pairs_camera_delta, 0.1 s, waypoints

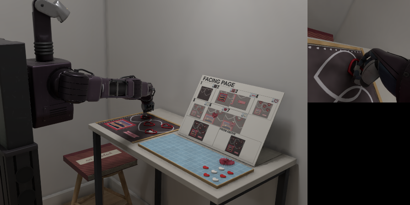R -45 73 1766, -1 96 30, 9 -29 95, 8, tips 15 24 90, 15 53 92, 5 38 54, -9 35 48, -18 35 44. Base. Camera 564, 1 -96 -27

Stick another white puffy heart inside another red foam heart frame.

position x=-2 y=+3 z=+7 rotation rx=+0.1 ry=+0.1 rz=-0.2 grip=-8 thumb thumb_x=+0 thumb_y=+4 thumb_z=-2 index index_x=+1 index_y=-4 index_z=-2 middle middle_x=+0 middle_y=+0 middle_z=+0 ring ring_x=+0 ring_y=+0 ring_z=+0 little little_x=+0 little_y=-1 little_z=+1 | base forward=+0 left=+0 turn_left=+0.0
